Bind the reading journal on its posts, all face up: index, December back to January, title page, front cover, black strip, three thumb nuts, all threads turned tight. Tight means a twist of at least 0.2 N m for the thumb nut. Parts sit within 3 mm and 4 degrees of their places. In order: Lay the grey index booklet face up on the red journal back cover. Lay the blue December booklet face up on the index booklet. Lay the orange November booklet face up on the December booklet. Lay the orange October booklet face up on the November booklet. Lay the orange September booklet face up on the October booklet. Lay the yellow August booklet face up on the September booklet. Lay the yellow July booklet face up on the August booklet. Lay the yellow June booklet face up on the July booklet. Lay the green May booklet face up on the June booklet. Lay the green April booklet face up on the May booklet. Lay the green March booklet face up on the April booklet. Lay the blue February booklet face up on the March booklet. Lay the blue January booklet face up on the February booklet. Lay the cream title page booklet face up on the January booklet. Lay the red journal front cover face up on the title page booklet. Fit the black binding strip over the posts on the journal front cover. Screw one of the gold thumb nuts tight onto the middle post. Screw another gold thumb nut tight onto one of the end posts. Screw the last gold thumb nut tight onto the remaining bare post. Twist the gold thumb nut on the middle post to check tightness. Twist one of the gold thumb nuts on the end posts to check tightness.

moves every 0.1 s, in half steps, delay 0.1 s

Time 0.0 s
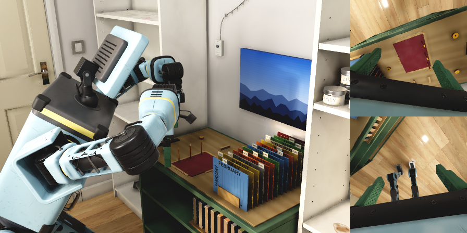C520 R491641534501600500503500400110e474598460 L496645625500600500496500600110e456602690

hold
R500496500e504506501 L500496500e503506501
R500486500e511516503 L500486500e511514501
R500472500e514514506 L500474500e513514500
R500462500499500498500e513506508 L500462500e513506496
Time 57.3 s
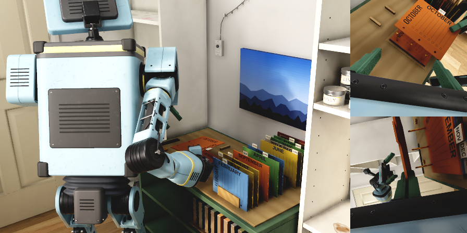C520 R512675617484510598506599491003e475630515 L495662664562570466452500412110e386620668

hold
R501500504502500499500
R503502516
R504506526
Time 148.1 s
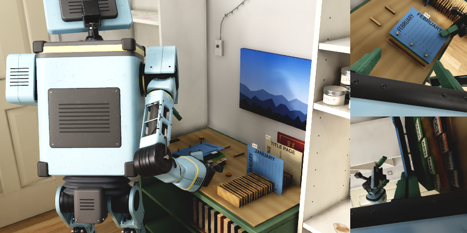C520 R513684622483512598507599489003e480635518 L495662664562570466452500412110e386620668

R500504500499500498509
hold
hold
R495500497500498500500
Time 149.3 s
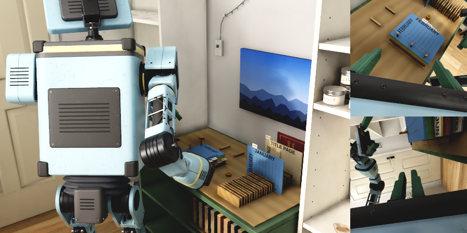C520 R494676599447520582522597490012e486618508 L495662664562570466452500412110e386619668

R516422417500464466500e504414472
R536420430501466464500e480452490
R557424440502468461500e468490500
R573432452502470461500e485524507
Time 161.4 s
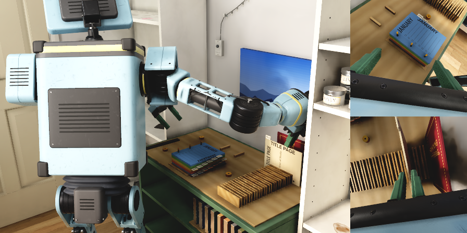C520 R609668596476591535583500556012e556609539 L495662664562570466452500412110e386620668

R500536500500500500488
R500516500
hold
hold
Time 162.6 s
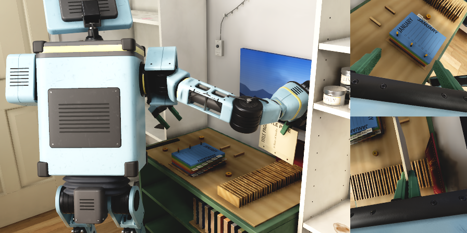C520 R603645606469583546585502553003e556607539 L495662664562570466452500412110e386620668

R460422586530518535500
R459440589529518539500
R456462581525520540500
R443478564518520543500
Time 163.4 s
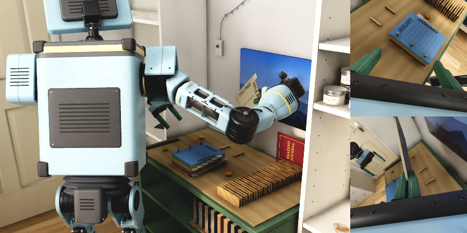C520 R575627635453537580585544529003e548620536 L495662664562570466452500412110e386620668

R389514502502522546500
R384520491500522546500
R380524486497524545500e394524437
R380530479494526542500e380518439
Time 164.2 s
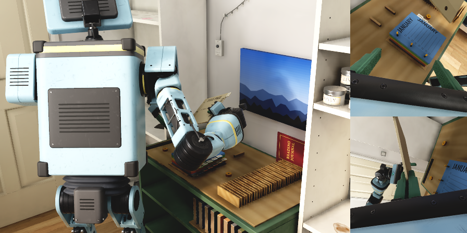C520 R529640629469516594548588501003e500625512 L495662664562570466452500412110e386620668

R437590467496528539500e366504501
R467608477496524539500e405526519
R494618487497516537500e455544531
R510606493499508530500
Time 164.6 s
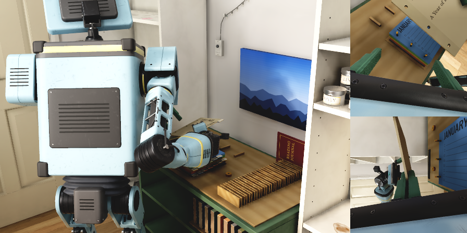C520 R518663623484512598516598491003e479630515 L495661664563570466452500412110e386619668

R517584493500504521500
R510544497501500510500
hold
R502500499
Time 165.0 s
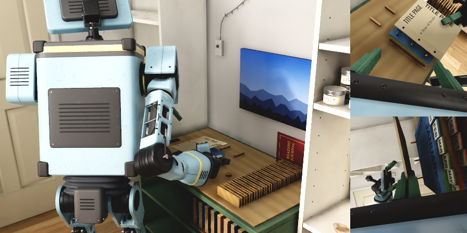C520 R520675622484509598506599492003e481636518 L495662664562570466452500412110e386620668

hold
hold
R500500500
R501502508
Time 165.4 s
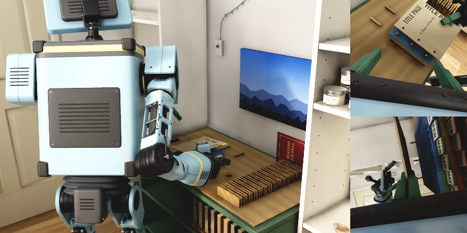C520 R521675622484510598506599491003e481636518 L495662664562570466452500412110e386620668

R503506522501500502500
R504508526
R502510520
R501512510
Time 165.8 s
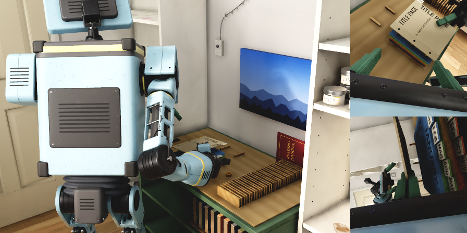C520 R521677627484509598505599491003e484638520 L495662664562570466452500412110e386620668

R499516503
R500518500e499512511
R500522500e495514512
R500518500e497510509
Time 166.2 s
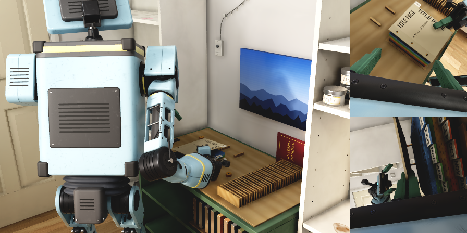C520 R521681627484509598505599492003e483641522 L495662664562570466452500412110e386620668

R500508500e499504504
Re502500499
hold
hold
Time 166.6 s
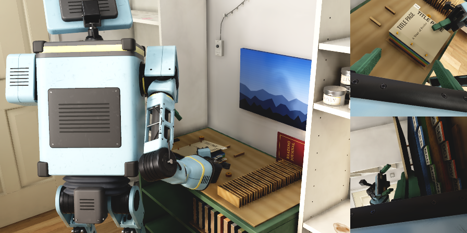C520 R521682627484509598506599491003e483641522 L495662664562570466452500412110e386620668

R500500500497500499500
R500504500494500495500
hold
R500502500497500499510
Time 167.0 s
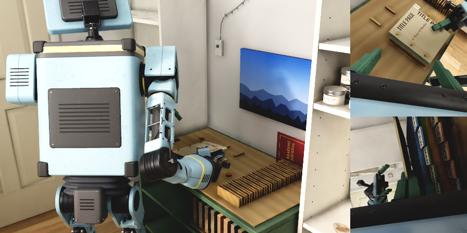C520 R521682627484512598508599489003e484641522 L495662664562570466452500412110e386620668

R500502500497500499509
hold
hold
R498498494500498500500
R493496471498494501500
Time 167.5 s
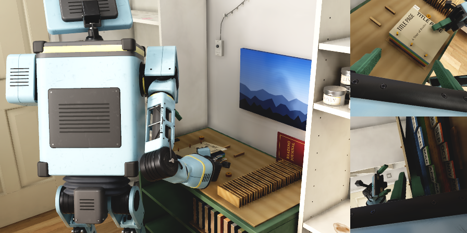C520 R521682627483513598508599488012e484640521 L495662664562570466452500412110e386620668

R485494446499486503500e497472478
R469494434499476503500e507466475
R455492432499470503500e512462473
R448470428503472497500e490452469
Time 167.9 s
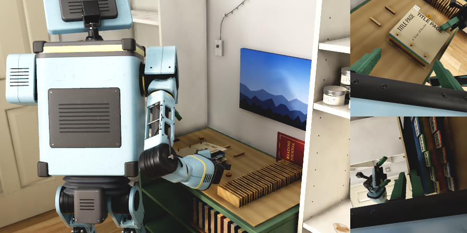C520 R516681616471514595509599488012e485633516 L495662664562570466452500412110e386620668

R448444428511478488500e471440467
R462416428516476478500e479432467
R488400430518472469500e494430468
R514392437518474465500e498440475
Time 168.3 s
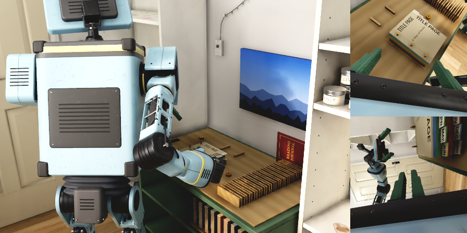C520 R507664598453512588525597500012e481618508 L495662664562570466452500412110e386620668

R533392445520476462500e494470489
R555402455521478460500e507508502
R576416468522480457500e535534510
R600438485520482458500e574546514
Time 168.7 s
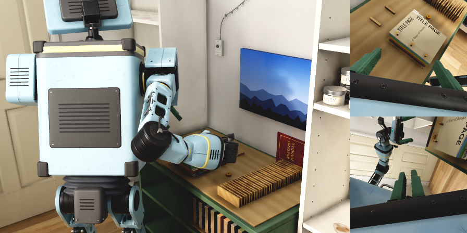C520 R518643587443516581551583520012e483617508 L495662664563570466452500412110e386619668

R618460500518484457500e608536516
R627476516513486456500e627526523
R631490528507488456500e631514530
R630506539498486454500e633500536
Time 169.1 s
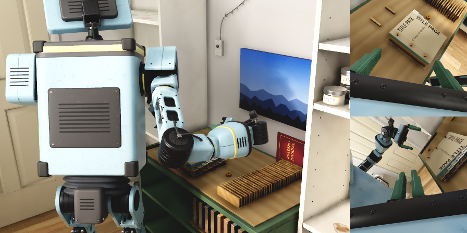C520 R545638589441528576572561534012e509622512 L495662664562570466452500412110e386620668

R626514548492484454500e628492547
R630518551489486453500
R630522547485488452500
R632524538481490454500
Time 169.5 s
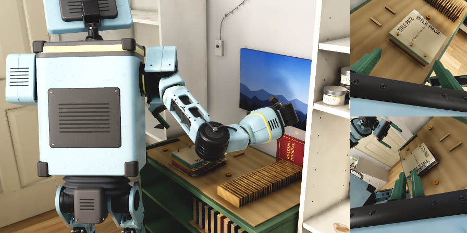C520 R571641599446553566584537539012e535618523 L495662664562570466452500412110e386620668

R636526530477490455500
R638530524474488458500
R639532521473484462500
R634536520475482462500
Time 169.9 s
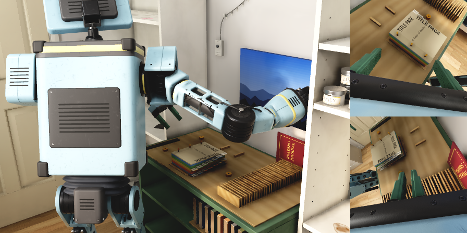C520 R597646603458575552588520543012e556607539 L495662664562570466452500412110e386620668

R630538520481482460500
R609534514487482464500
R581528510491482471500
R546516506496490482500
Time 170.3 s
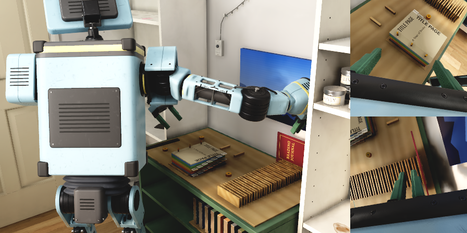C520 R621654607472589537584504554012e567600557 L495662664562570466452500412110e386620668

R518506505
hold
R503500501499500498500
hold
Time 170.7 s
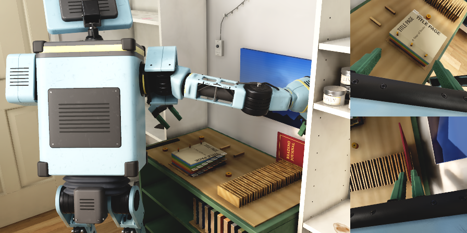C520 R625655607476591535583500556012e567600558 L495662664562570466452500412110e386620668

R500502500
R500518500
R502538499
R502558499
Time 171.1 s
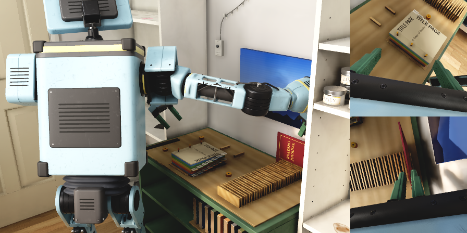C520 R625660607476591535583500556012e567601559 L495662664562570466452500412110e386620668

R500566500
R500556500
R502536499500500500488
R500516500
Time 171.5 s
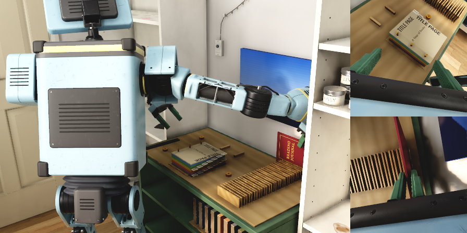C520 R625671607476591535583500556011e568605562 L495662664562570466452500412110e386620668

hold
hold
R500500500
R499478503
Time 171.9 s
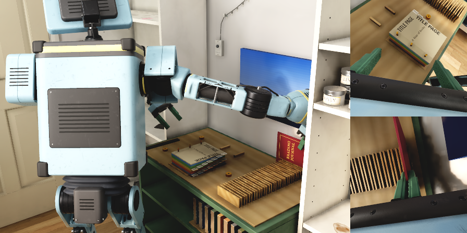C520 R625671607476590535583500556004e568605562 L495662664562570466452500412110e386620668

R494448508
R479412519507500502500
R465392528515502508500
R456384541522506516500
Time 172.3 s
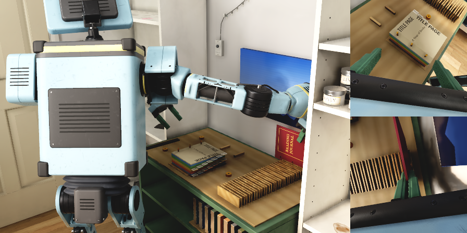C520 R621654611474588539583499556004e566601555 L495662664562570466452500412110e386620668

R453390557530510522500
R451402570533516525500
R449418577535518531500
R448436580532518534500
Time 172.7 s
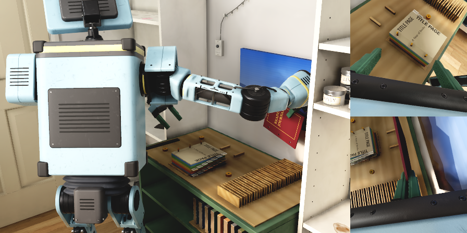C520 R610633625465571561588503547004e564604552 L495662664562570466452500412110e386620668

R447454578527518538500e490538503
R446474568521520540500e489538497
R442488554516520543500e481536485
R429496539512522544500e472540471
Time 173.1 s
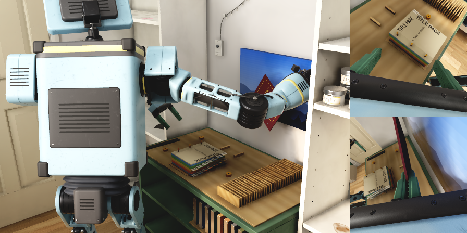C520 R600626638458551575591520537004e561611551 L495662664562570466452500412110e386619668

R418502526508522544500e459544456
R402508510503522543500e444546442
R389512495499522544500
R379518484497522545500
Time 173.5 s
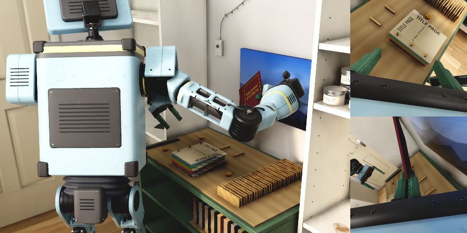C520 R581627643458534584585548523004e550620539 L495662664562570466452500412110e386619668

R379522475497522543500
R382524470496522541500
R383528468496522541500
R386534465496522539500e387506435
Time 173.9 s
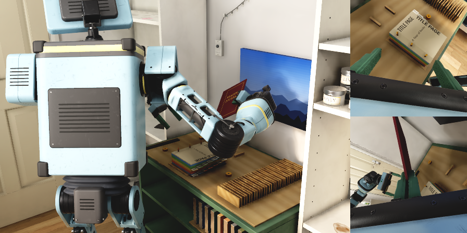C520 R552632637464523591565575506004e530623522 L495662664562570466452500412110e386620668

R389538462494522535500e379500442
R395546460494522535500e370494449
R403558459495524537500e360496462
R414572460497526537500e357498480
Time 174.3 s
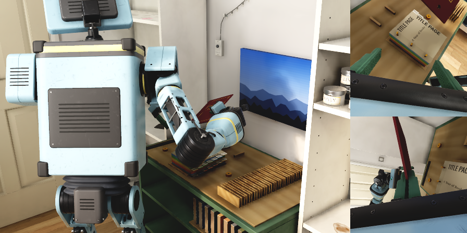C520 R532641629474519595546589495004e501623511 L495662664562570466452500412110e386620668

R430586465499524536500e370508499
R465606475501518535500e414532521
R494614487503510535500e462552531
R510604491503504529500
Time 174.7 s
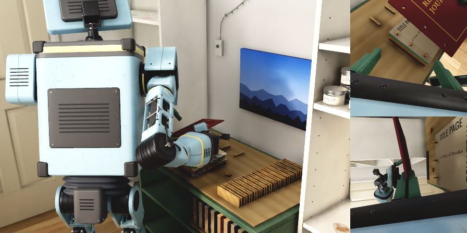C520 R520661623485513598518598490004e481629514 L495661664562570466452500412110e386619668

R512578490504502518500
R506540494502500508500
R501514497
hold
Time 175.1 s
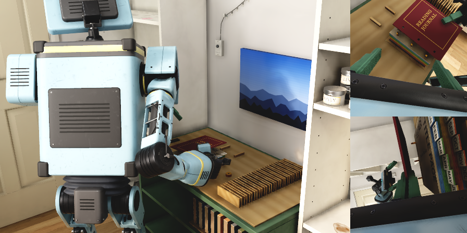C520 R521675621484509598506599492004e482635517 L495662664562570466452500412110e386620668

hold
R502502514501500502500
R502506527501498502500
R502510525
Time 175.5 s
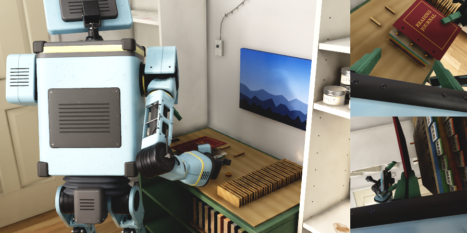C520 R521675624484509598506599491004e484636518 L495662664562570466452500412110e386620668

R502512512
R500514506
R501516502
R500520500
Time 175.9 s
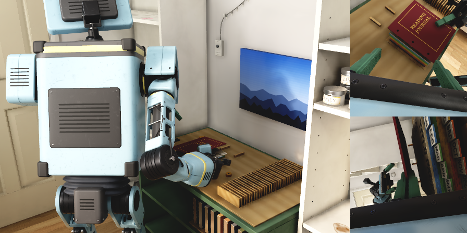C520 R522678626484509598506599491004e485639520 L495662664562570466452500412110e386620668

R500520500e493512511
R500514500
hold
hold
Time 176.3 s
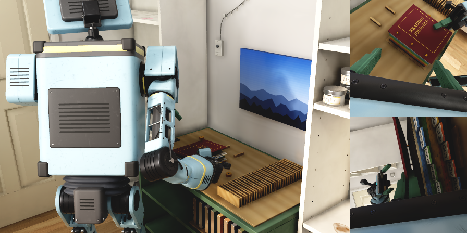C520 R522682626484509598506599491004e484640522 L495662664562570466452500412110e386620668

hold
R500498500497500499500 L471502507504500505460
R500498500494500495500 L437504514508500512460
L406506521510500518460
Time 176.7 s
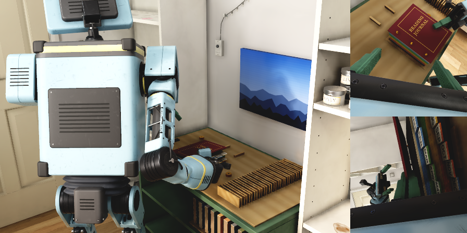C520 R522682626484512598507599489004e485639521 L489662666559574468452500412092e380618670

R498498501497500497510 L388508523510500520460
R500498500497500499509 L380510525511500522463
R498498494500498500500 L378510526512500524500
R493498471501494502500 L380508525512502524500
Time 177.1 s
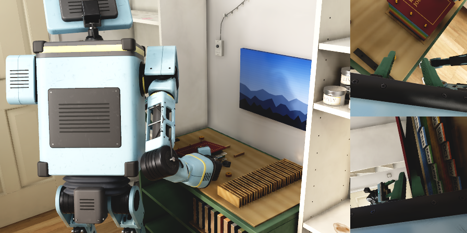C520 R521681626484514598508599488013e485639520 L467664670549583474453500412042e362612674

R485494446499486503500 L380508525512502524500e422462504
R471494434497476503500 L378508526512500524500e422460499
R455492432499470503500 L378506526512500524500
R443484426497470497500e495450470 L378508526512500524500e458482494
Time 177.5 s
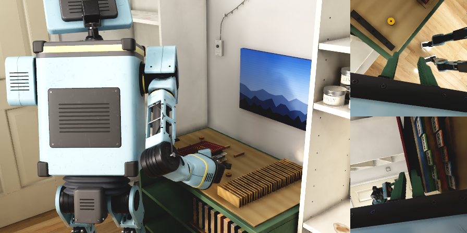C520 R517680615471514595508599487013e487631514 L440665675534592482453500412040e344604674

R437470419497472490500 L378508526512500524500e428470485
R453452412498468482500 L378506526513500521500
R477434409500464473540e504416465 L376504527513502521500
R506426414498462467540e491438478 L380508525512502524500
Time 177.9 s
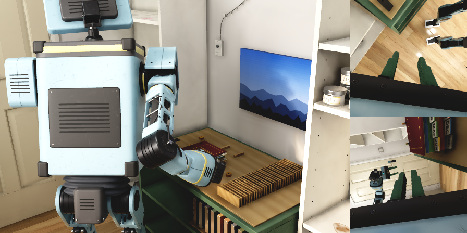C520 R506672596452520585521597489014e484614507 L413667681518598491452501412040e328598669

R523430428498466467539e477476495 L384506526512500524500
R520456456500478479500e483496499 L395504525510500520500
Re496506501 L414504519507500517500
L451500511
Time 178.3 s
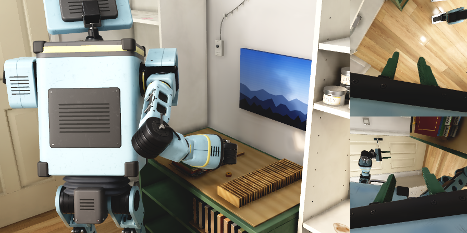C520 R509660583441532574541591494060e481611506 L390668686503600499452500412040e316594663

R503502501 L484502503501500504500
hold
hold
hold
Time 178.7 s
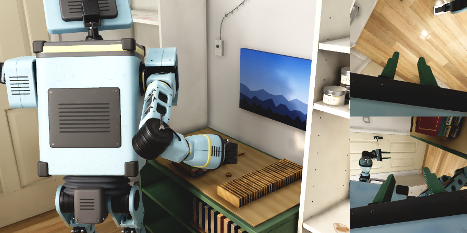C520 R509660583441531574541591494060e482611506 L385668687500600500452500412040e315594662

B500500495
B499499487
B498498477
B498496468
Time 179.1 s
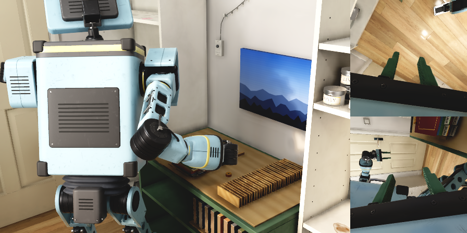C520 R509660580443531576540591493060e479611503 L390668688500600500449500414040e319594666

B497496460
B496495453
B496495444
B496494438
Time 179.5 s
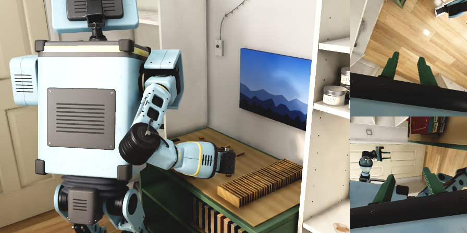C520 R510660564457531585539591486060e470611495 L410668690500600500435500424040e334594678

B495493432
B494493428
B494493424
B494493422
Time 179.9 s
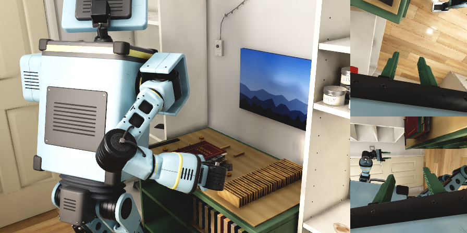C520 R508660546474531591535591479060e453611485 L434668689500600500422500438040e360594693

B494492419
B494492419
B494492420
B494493422
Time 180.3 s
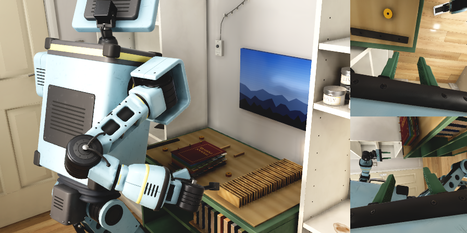C520 R500660524497531595529591471060e431611478 L463668680500600500409500459040e393594703

B494493424
B495493428
B495493433
B496494438
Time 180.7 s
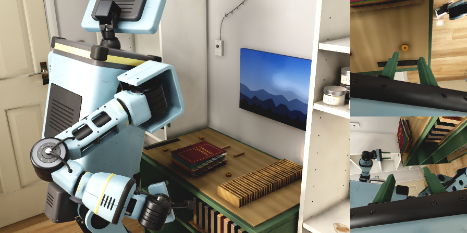C520 R488660506518531593522591465060e411611477 L487668667500600500402500480040e423594705

B496495444
B496496452
B497496461
B498497469
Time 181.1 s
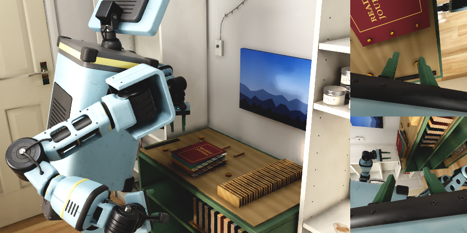C520 R478660496532531590517591462060e398611478 L501668655500600500400500495040e443594702

B499498477
B499498487
hold
hold
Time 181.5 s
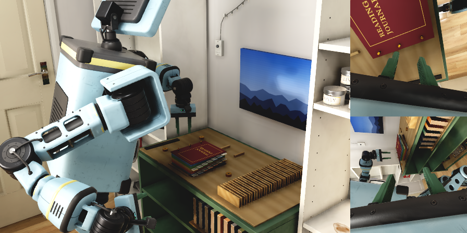C520 R475660493536531588515591462060e394611479 L505668651500600500400500499040e450594700

hold
hold
L488508516500520500500
L473516534500538500500
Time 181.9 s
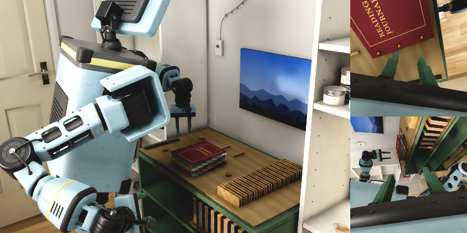C520 R475660493536531588515591462060e394611479 L504669652500600500400500505040e448594701

L456526554500544500500
L446532568500546500500
L441534573500546500500
L440534576500546500500
